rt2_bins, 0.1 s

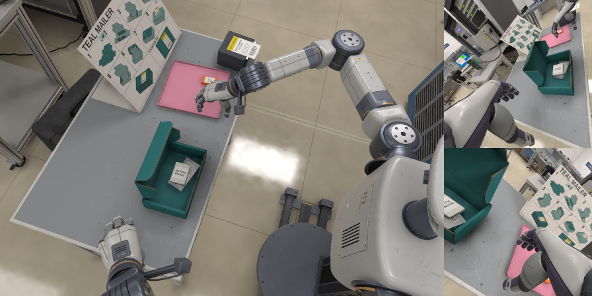R 576 -281 94, 0 0 -100, 100 6 0, 77, tips 15 1 124, 21 92 125, 4 93 125, -12 93 121, -28 95 107. L 613 213 224, 7 -8 -99, -66 74 -11, 86, tips 15 4 124, 21 -98 125, 4 -97 125, -12 -98 121, -28 -98 106. Base. Camera 435 288 994, 7 -44 -89, -95 -30 7

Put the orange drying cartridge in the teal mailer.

0 134 111 126 129 128 129 52 128 128 128 128 128 128 128 128 128 128 128 128 128 128 128 128 128 128 128 128 128 27 128 128 128 128 128 128 128 128 128 128 128 128 128 128 128 128 128 128
